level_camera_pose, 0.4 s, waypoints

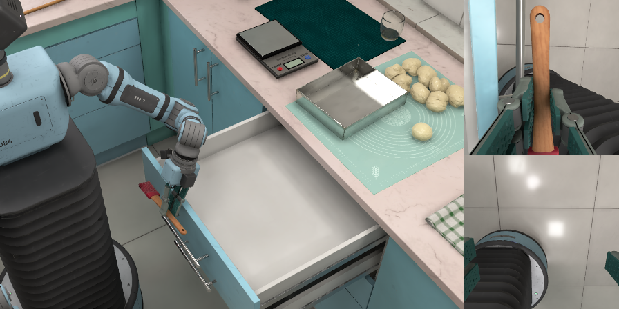R -505 1474 731, 0 100 0, -85 0 -53, 120. L -157 1358 1080, -29 91 -29, -75 -41 -53, 16. Camera 1614, 1 73 68, 100 -1 0
R374868433500600500415500447120 L461840520471591471425459447016

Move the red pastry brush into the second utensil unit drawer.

L460841520471591471425460448000
